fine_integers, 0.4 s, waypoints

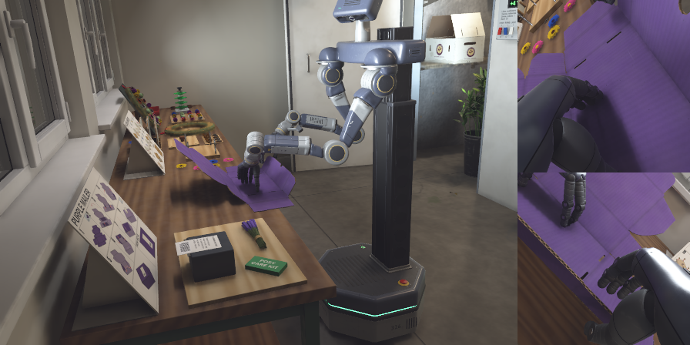R 406 -200 788, 25 7 -97, 93 27 26, 44, tips 15 17 125, 21 77 126, 4 77 125, -12 77 122, -28 79 109. L 532 0 755, 1 -2 -100, -4 100 -3, 96, tips 16 10 123, 21 -106 124, 4 -106 125, -13 -107 122, -28 -104 102. Base. Camera 932 1650 1346, -24 -92 -30, -96 27 -7
40561,-20007,78824,17817,23713,3116,4433,1496,1745,12459,2067,7680,12552,428,7675,12550,-1232,7678,12164,-2756,7896,10931,53173,18,75532,-587,31276,-395,9600,1554,986,12251,2087,-10575,12390,404,-10595,12520,-1284,-10659,12191,-2809,-10440,10220,0,0,0

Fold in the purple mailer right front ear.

41523,-20279,78824,17820,23720,3112,4403,1513,1739,12464,2066,7715,12573,425,7670,12553,-1234,7661,12161,-2749,7911,10947,52838,170,74513,-622,31408,-14,8636,1705,777,12301,2081,-10559,12395,369,-9829,12738,-1278,-10643,12194,-2825,-10416,10240,14,-25,0
